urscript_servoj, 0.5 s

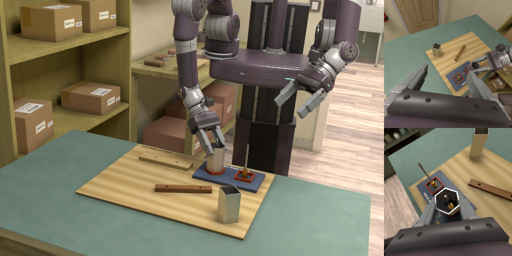R joints 19 29 67 96 121 50 -15, 358 -137 956, 45 54 -71, 77 -64 0, 48. L joints 3 -3 51 115 109 40 22, 410 71 1145, 47 -59 -66, -79 -62 0, 94. Torso joints 878. Camera 1643 23 1544, -91 -17 -37, -21 98 6
servoj([0.3347, 0.5146, 1.1759, 1.6689, 2.1162, 0.8803, -0.2668]) # right
rq_move(126) # right
servoj([0.0542, -0.0591, 0.8922, 2.0035, 1.9080, 0.7056, 0.3832]) # left
rq_move(0) # left
set_torso([0.878])

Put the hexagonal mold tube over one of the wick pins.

servoj([0.3364, 0.5116, 1.1719, 1.6726, 2.1109, 0.8770, -0.2618]) # right
rq_move(87) # right
servoj([0.0225, 0.0131, 0.9065, 1.9208, 1.9353, 0.6997, 0.3758]) # left
rq_move(62) # left
